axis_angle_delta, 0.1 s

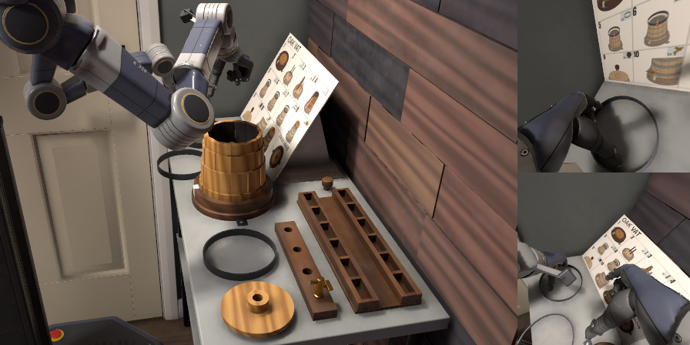R 457 152 202, -17 15 -97, 75 66 -3, 66, tips 15 -9 124, 15 102 125, 6 43 74, -10 41 66, -22 39 60. L 411 313 42, 10 -10 -99, -65 -76 1, 66, tips 16 9 124, 15 -101 125, 6 -44 74, -10 -40 66, -21 -39 59. Base. Camera 236 -1140 703, 21 84 -50, 97 -22 3

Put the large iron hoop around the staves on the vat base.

right position: 1.5 4.8 -0.2; rotation: 0.54 0.24 0.81 4.9; gripper: 6.6; thumb: 0.1 -0.1 0.0; middle: 0.0 0.0 0.0; ring: 0.0 0.0 -0.1; little: 0.0 0.0 0.0
left position: -2.9 2.5 0.2; rotation: -0.59 -0.80 0.08 6.0; thumb: 0.0 0.0 0.1; index: 0.0 -0.1 0.0; middle: 0.0 0.0 0.0; ring: -0.1 0.0 0.0; little: 0.0 0.0 0.0
base: 0.0 0.0 0.0
